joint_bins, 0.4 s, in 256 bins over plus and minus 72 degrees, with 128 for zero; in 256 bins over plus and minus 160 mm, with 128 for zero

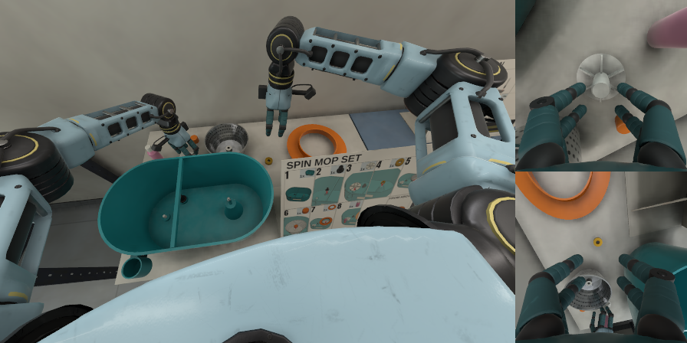R joints 89 47 -87 101 -85 93 75, 466 -180 210, -8 4 -100, -93 36 8, 48, tips 19 -32 131, 19 32 131, -19 32 131, -19 -32 131. L joints 85 17 -113 56 -80 66 75, 579 137 43, 0 0 -100, 80 61 0, 42, tips 19 29 131, 19 -29 131, -19 -30 132, -19 29 131. Torso joints 713. Base. Camera 117 -19 612, 45 -14 -88, -29 -96 0

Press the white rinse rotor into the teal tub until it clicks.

128 128 128 128 128 128 128 109 128 128 128 128 128 128 128 128 128 128 128 128 128 128 128 127 128 128 128 89 128 123 128 128 133 128 128 133 128 128 123 128 128 128 128 128
